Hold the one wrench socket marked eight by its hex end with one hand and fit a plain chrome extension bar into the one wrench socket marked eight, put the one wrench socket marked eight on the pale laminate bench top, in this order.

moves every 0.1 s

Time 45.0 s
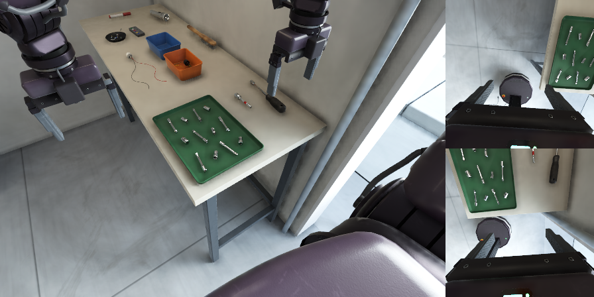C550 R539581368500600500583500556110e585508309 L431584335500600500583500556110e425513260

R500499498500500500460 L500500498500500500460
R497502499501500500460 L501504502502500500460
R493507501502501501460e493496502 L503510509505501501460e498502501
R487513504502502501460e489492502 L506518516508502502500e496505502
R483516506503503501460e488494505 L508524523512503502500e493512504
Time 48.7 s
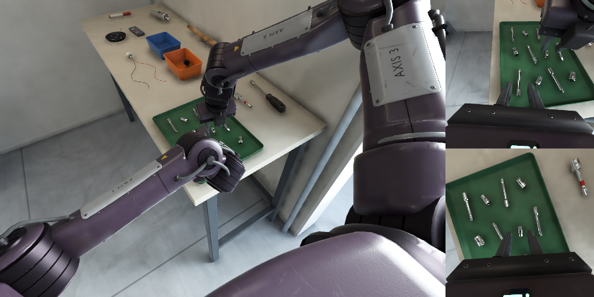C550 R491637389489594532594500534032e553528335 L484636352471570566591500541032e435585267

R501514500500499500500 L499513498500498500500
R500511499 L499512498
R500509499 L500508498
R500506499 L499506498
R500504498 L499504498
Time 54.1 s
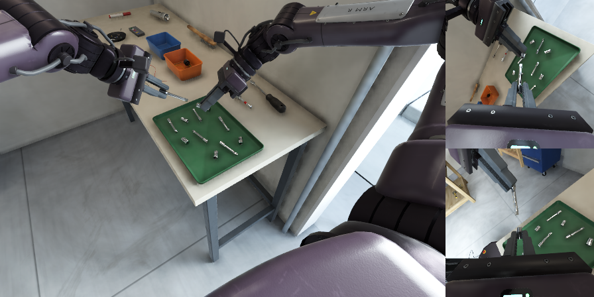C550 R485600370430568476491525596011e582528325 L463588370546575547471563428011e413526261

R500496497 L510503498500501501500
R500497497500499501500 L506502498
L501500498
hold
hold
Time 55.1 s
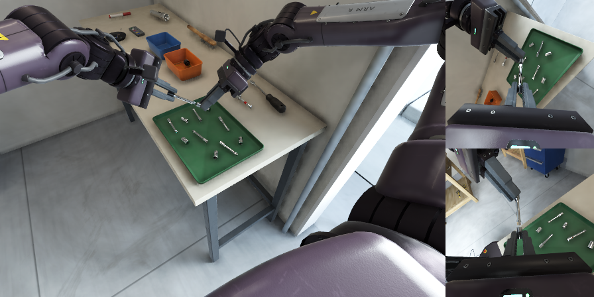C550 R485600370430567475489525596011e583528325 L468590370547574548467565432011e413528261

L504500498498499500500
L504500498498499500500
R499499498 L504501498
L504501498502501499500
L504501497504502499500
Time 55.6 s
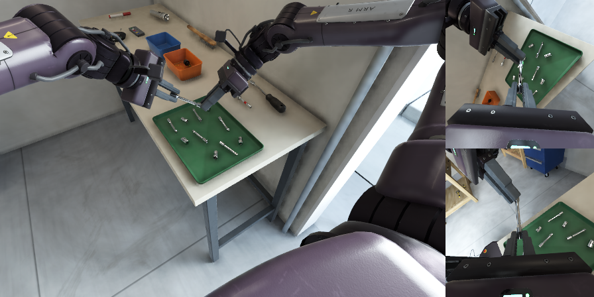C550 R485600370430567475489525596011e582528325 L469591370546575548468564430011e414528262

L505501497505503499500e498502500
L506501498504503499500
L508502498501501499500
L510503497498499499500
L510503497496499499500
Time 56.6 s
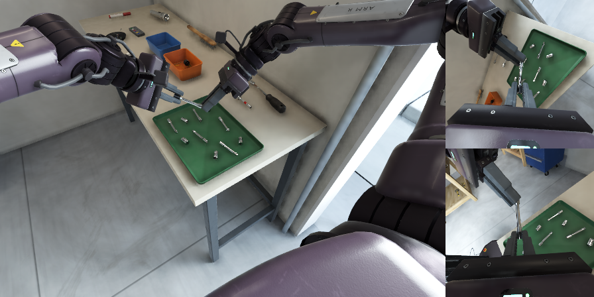C550 R486601370431568475489525596011e582528325 L471592370546574550467566433011e414527262

L508502497499501499500
hold
hold
hold
L503500496
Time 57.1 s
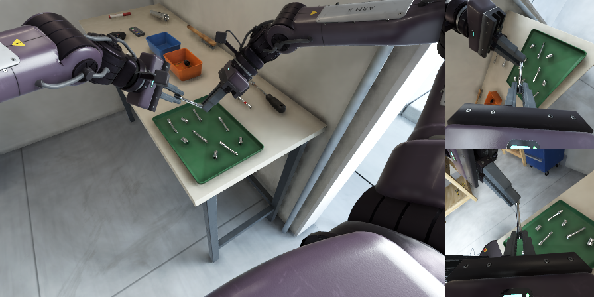C550 R486601370431568475489525596011e582528325 L471592370545574550468566432011e415527262

L499498497
L497497497
L496497497
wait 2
L499499498
hold
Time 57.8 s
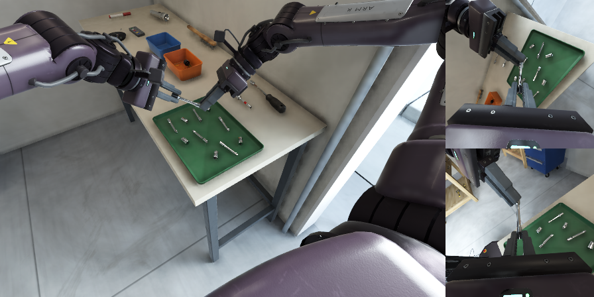C550 R485600370430567474488525596011e582528325 L470591370547574549467566432011e414527262

L499499498500500500525
hold
hold
hold
hold
hold
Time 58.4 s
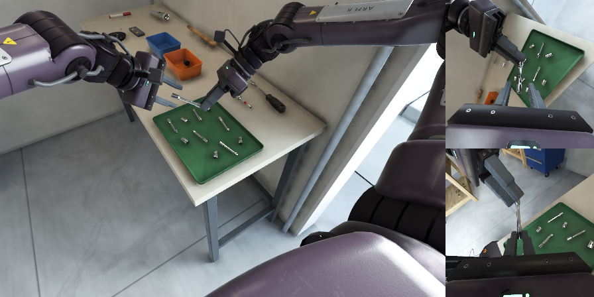C550 R485600370430567475489525596011e582528325 L469591370547574549467566432036e414527262

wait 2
L498496496
L495492494
L492489491
R501499499500501500500 L490487489
R508504502501503498500 L487486488
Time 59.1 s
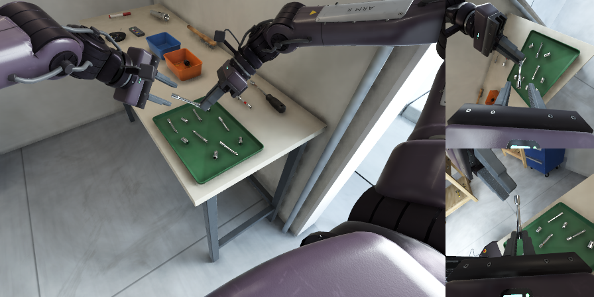C550 R485600370430567475489525596011e582528325 L466587367547574549467566432036e410525258

R517509506501506496500 L486486488
R525514509501508493500 L485486489
R532518513502511491500 L484487489
R538521516503513490500 L483487488
R541523517503514489500 L483488488
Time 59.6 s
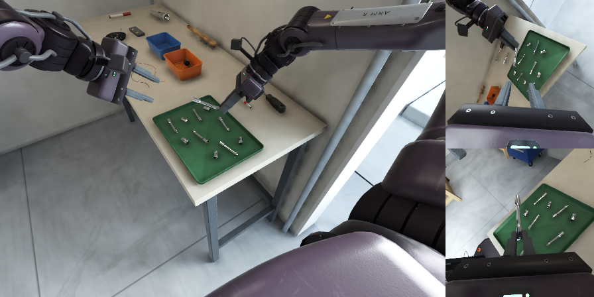C550 R500609377437577489509522597011e588529321 L458580361547574549467566432036e404521251

R542524518503514489500 L484489489
R543524518503514489500 L486490490
R543524518502514488500 L488492492
R543524518502515488500 L491494493
R543523517503515489500 L493495495e501496497
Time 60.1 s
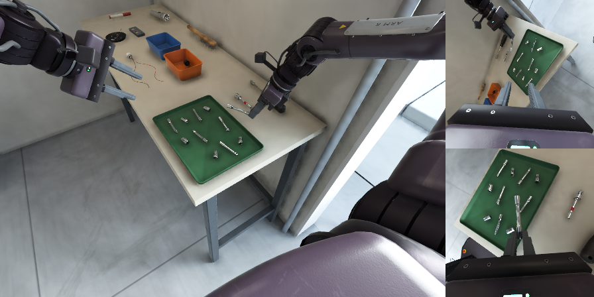C550 R524623389454589508539512591011e591531320 L451575357547574549467566432036e400519246

R542523516503514489500 L496496496
R539524514503512490500 L498497497
R531524511502510492500
R519524506501507495500
R507522502
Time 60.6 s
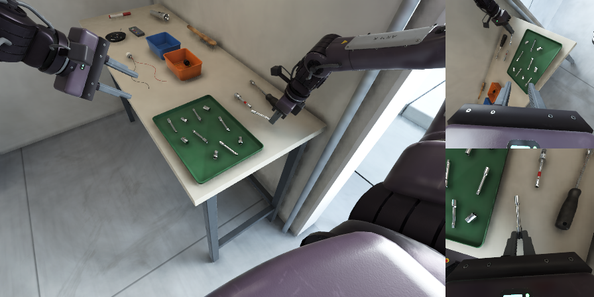C550 R542637396472594519559501581011e590534321 L449574356547574549467566432036e400518245

R502517499501501499500
R500512498
R499507498 L500499497
R500503498
hold
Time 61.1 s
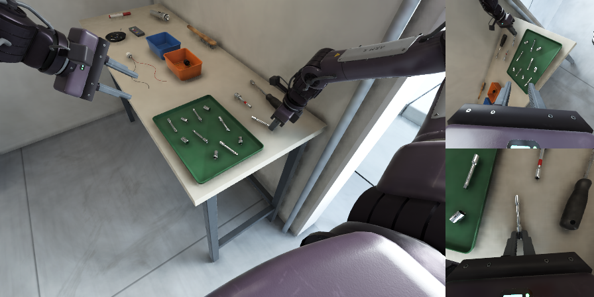C550 R542644396473594520559500581011e588536324 L449574356547574549467566432036e400518245

hold
R500500499500500500525
hold
hold
hold
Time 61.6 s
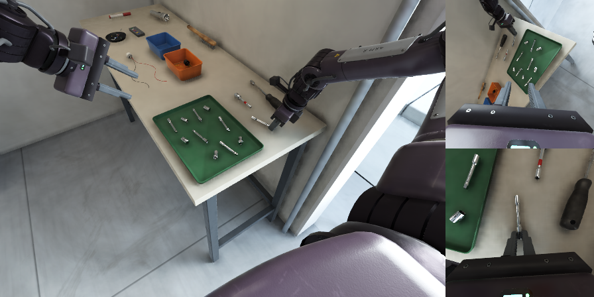C550 R542644397473594520559500581017e588536324 L449574356547574549467566432036e400518245

hold
R500498498
hold
hold
hold
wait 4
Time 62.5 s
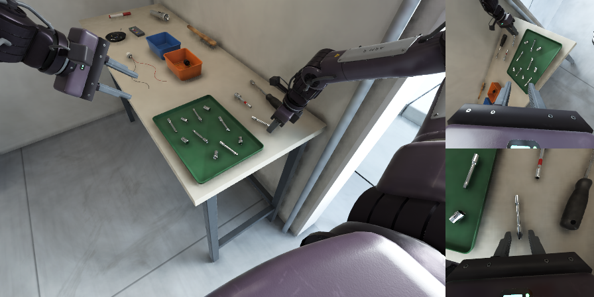C550 R542644396473594520559500581036e588536324 L449574356547574549467566432036e400518245

R500489498
R500478497
R500470492
R501466486e511490487
R501466482
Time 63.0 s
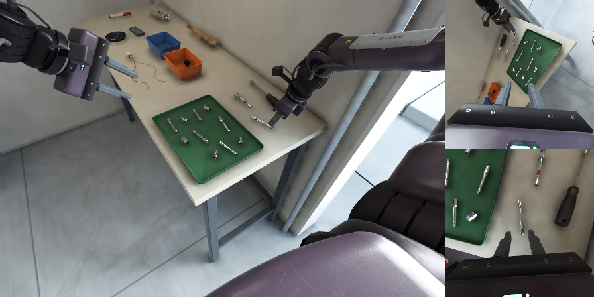C550 R542633394473594520559500581036e593533318 L450574356547574549467566432036e400518245

R500470480
R500477482
R501483485
R501490491
hold
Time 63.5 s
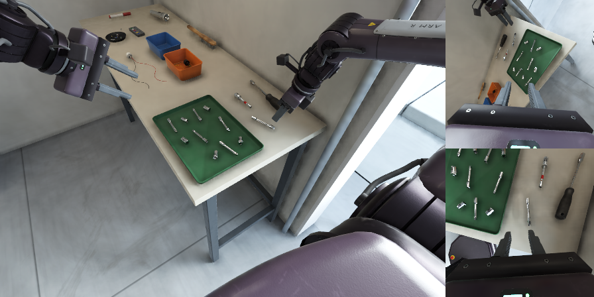C550 R542622387473594520559500581036e599532311 L449574356547574549467566432036e400518245

hold
hold
hold
hold
hold
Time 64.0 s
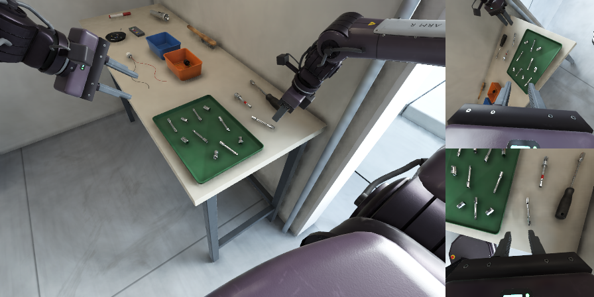C550 R542622387473594520559500581036e599532311 L449574356547574549467566432036e400518245

hold
hold
hold
hold
hold
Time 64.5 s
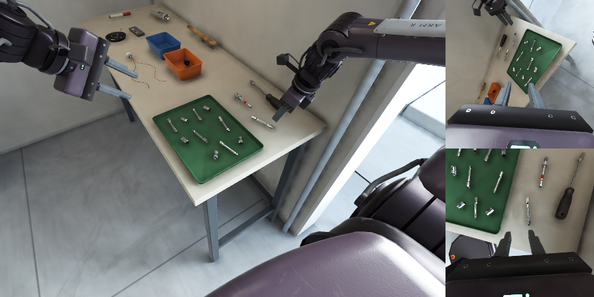C550 R542622387473594520559500581036e599531311 L449574356547574549467566432036e400518245

done
